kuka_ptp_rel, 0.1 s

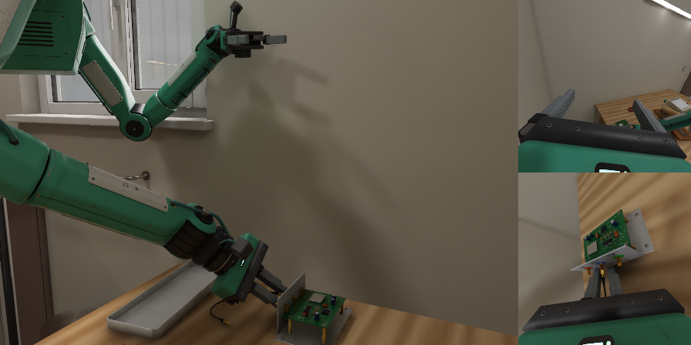R joints -21 44 -17 95 -22 -26 -56, 445 -469 853, 75 -15 -64, -60 -54 -59, 14. L joints 30 8 -27 112 -110 56 -34, 568 -77 1348, 27 -96 -7, -96 -27 -8, 110. Torso joints 899. Camera 152 -1108 1205, 36 92 -18, 93 -36 0

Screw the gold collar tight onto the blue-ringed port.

R: PTP_REL {A1 -0.51, A2 0.97, A3 -0.05, A4 0.93, A5 0.57, A6 -0.85, A7 -0.16}
R: GRIP(13.5)
L: PTP_REL {A1 0.01, A2 -0.05, A3 -0.06, A4 0.02, A5 -0.08, A6 0.00, A7 0.05}
